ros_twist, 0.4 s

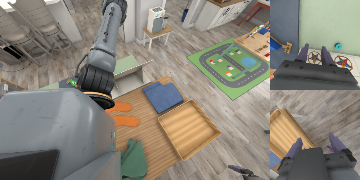R 628 -158 221, 14 2 -99, -2 -100 -2, 94. L -53 620 77, 0 0 -100, 92 39 0, 44. Base. Head 86 63. Camera 165 63 782, 3 45 -89, 100 -7 0

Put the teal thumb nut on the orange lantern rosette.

right_twist: {linear: {x: 0.000, y: 0.000, z: 0.000}, angular: {x: 0.00, y: 0.00, z: 0.00}}
right_gripper: {position: 0.094}
left_twist: {linear: {x: 0.196, y: 0.082, z: -0.053}, angular: {x: 0.01, y: 0.00, z: 0.01}}
left_gripper: {position: 0.044}
cmd_vel: {linear: {x: 0.000, y: 0.000}, angular: {z: 0.000}}
head: {pan: 0.00, tilt: 0.00}
